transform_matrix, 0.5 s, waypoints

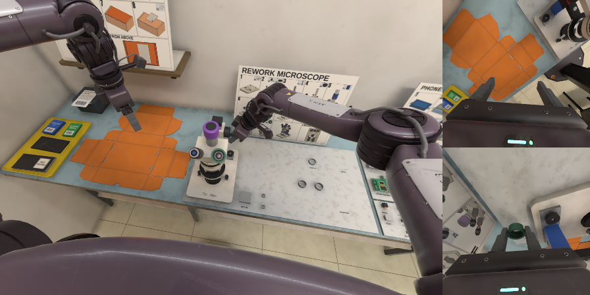R 609 43 62, 13 41 -90, -97 26 -2, 36. L 476 353 264, 0 0 -100, -72 -70 0, 92. Base. Camera 129 15 671, 56 9 -82, 16 -99 0
right matrix: -0.223 -0.967 0.125 0.609 -0.876 0.255 0.408 0.043 -0.427 -0.018 -0.904 0.062; gripper: 0.036
left matrix: 0.695 -0.719 -0.002 0.476 -0.719 -0.695 -0.002 0.353 0.000 0.002 -1.000 0.264; gripper: 0.092
base: 0.000 0.000 0.000

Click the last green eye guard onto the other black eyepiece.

right matrix: -0.061 -0.970 0.235 0.505 -0.894 0.158 0.419 0.005 -0.443 -0.184 -0.877 0.202; gripper: 0.026
left matrix: 0.695 -0.719 -0.001 0.475 -0.719 -0.695 0.000 0.353 -0.001 0.001 -1.000 0.264
